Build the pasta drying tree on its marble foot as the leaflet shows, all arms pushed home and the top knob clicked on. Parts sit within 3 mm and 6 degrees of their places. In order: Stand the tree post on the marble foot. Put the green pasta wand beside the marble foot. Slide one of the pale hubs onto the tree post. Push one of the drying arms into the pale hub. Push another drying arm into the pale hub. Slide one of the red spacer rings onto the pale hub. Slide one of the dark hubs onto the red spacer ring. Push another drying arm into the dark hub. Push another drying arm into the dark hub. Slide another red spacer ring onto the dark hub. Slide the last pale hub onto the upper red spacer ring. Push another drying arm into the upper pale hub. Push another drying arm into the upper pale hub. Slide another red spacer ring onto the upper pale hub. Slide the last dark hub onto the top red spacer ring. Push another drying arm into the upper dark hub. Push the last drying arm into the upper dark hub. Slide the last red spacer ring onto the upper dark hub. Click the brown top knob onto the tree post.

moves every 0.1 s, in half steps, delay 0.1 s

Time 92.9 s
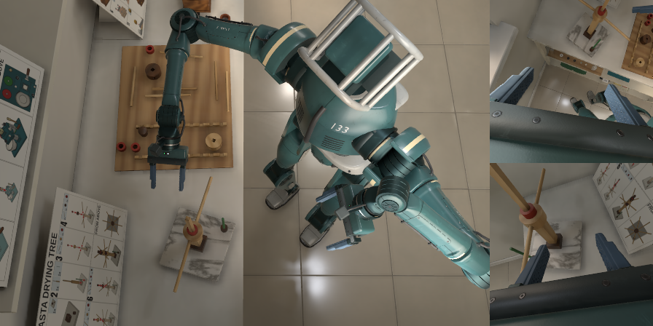C570 R439845358492564424400498509071e456804472 L548787315448585491484500599110e636775289

R416538594500510500500
R422538598500510500500
R425538601500510500500
R431538605500510500500
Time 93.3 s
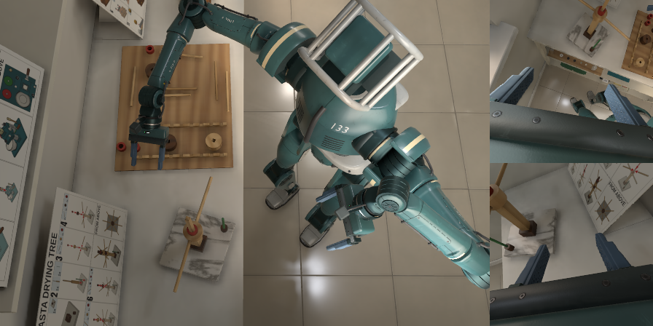C570 R422853378487564424401499516071e462803484 L548787315448585491484500599110e636775289

R439540608500510500500
R446542614500510500500
R455542614500510500500
R461540618500510500500
